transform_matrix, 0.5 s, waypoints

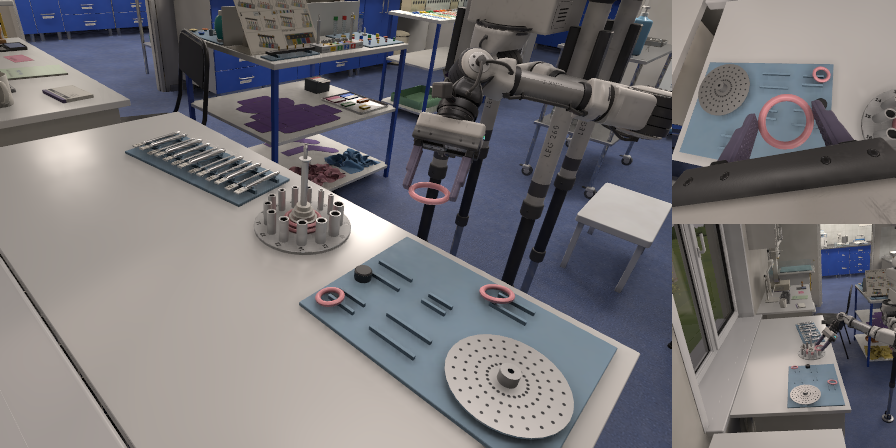R 727 161 191, 67 22 -71, 30 -95 -1, 69. Base. Camera 1337 493 529, -64 -56 -53, -69 72 7
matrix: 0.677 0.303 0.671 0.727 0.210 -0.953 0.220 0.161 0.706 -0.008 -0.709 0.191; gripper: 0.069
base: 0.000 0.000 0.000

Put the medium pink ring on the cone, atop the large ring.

matrix: 0.674 0.289 0.680 0.758 0.201 -0.957 0.207 -0.034 0.711 -0.003 -0.703 0.221; gripper: 0.064
